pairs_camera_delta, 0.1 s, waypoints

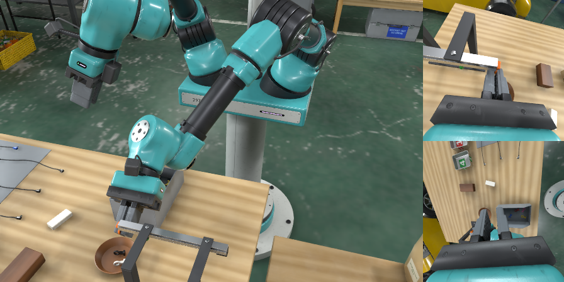R -250 -87 737, -39 78 49, 21 -45 87, 16. L -163 166 704, -23 90 -37, -96 -16 21, 3. Camera 693, -1 -78 -62

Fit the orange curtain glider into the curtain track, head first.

R: position x=+0 y=+1 z=+0 rotation rx=+0.0 ry=+0.1 rz=+0.0 | L: position x=+2 y=+0 z=-1 grip=-3
